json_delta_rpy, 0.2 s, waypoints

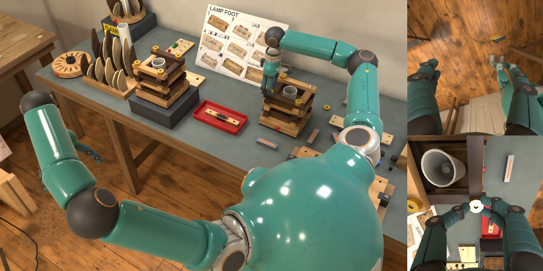R 511 -327 184, -1 -1 -100, -45 90 0, 16, tips 0 -17 144, 12 16 145, -12 16 145. L 401 457 358, 0 -1 -100, 0 -100 1, 126, tips 0 75 145, 12 -74 147, -12 -74 147. Base. Camera -316 449 1112, 60 -34 -73, -53 -84 -5

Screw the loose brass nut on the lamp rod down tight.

{"right": {"position": {"x": -0.9, "y": 0.5, "z": 1.0}, "rotation": {"roll": 0.0, "pitch": 0.0, "yaw": -28.5}, "grip": 0.01, "thumb": {"thumb_x": 0.0, "thumb_y": 14.8, "thumb_z": -6.1}, "index": {"index_x": 0.0, "index_y": -10.7, "index_z": -4.0}, "middle": {"middle_x": 0.0, "middle_y": -10.4, "middle_z": -3.7}}, "left": {"position": {"x": -0.2, "y": -0.1, "z": 0.0}}, "base": {"forward": -0.1, "left": 0.0, "turn_left": 0.0}}
